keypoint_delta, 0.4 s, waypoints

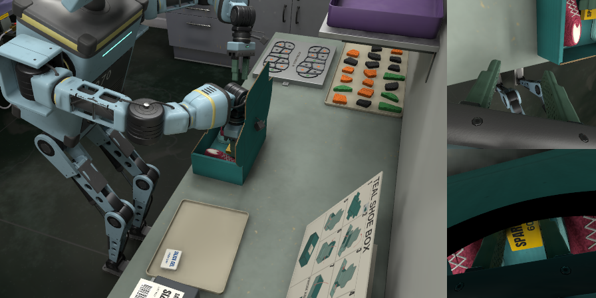R 16 915 1065, -1 100 0, -36 0 -93, 38. L 36 790 1317, -7 91 -42, -59 -37 -71, 50. Base. Camera 1751, -2 65 76, 100 3 0

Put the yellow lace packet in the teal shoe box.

R500518500505500513496500488 L501500500 B500500500
